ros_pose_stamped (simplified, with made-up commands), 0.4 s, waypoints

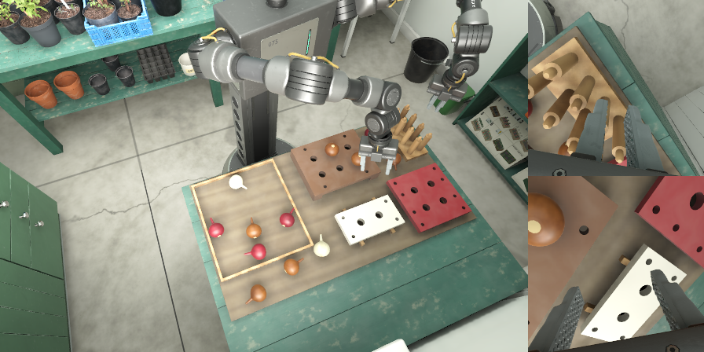R 570 79 148, 28 2 -96, 74 64 23, 69. L 484 422 168, 0 0 -100, 83 56 0, 19. Base. Camera 834 -511 1068, -41 24 -88, 51 86 0
right_pose: {position: {x: 0.5695, y: 0.0788, z: 0.1482}, orientation: {x: 0.421, y: 0.896, z: 0.068, w: 0.125}}
right_gripper: {position: 0.0685}
left_pose: {position: {x: 0.4835, y: 0.4223, z: 0.1676}, orientation: {x: 0.470, y: 0.882, z: -0.001, w: 0.001}}
left_gripper: {position: 0.0186}
base: {forward: 0.0000, left: 0.0000, turn_left: 0.000}

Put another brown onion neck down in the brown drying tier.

left_pose: {position: {x: 0.4835, y: 0.4223, z: 0.1676}, orientation: {x: 0.471, y: 0.882, z: 0.001, w: 0.004}}
base: {forward: 0.0002, left: 0.0000, turn_left: 0.207}
